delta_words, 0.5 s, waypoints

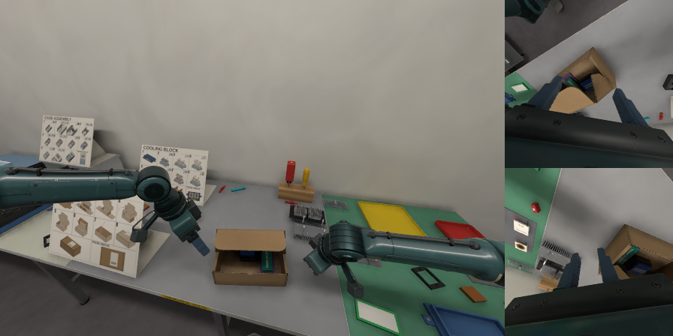R 193 501 303, -1 93 37, -84 20 -51, 30. L -151 407 307, 27 96 8, -58 10 81, 87. Base. Camera 643, 0 50 86, 100 0 0

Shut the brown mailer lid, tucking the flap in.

R right 2 away 1 tipnear 2 ccw 2 tipright 1 L right 88 down 8 away 35 tipnear 17 cw 27 tipleft 5 open 22
